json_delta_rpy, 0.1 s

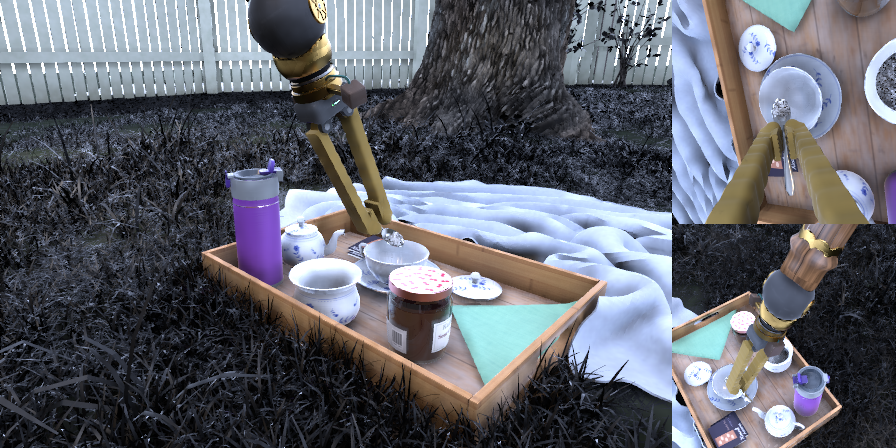R 1182 -90 116, 43 -8 -90, -90 4 -43, 3. Camera 650 -560 353, 65 68 -33, 72 -69 -1

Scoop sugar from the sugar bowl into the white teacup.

{"arm": {"position": {"x": 1.3, "y": -2.9, "z": 0.4}, "rotation": {"roll": 5.4, "pitch": -3.1, "yaw": -6.5}, "grip": 0.00}}
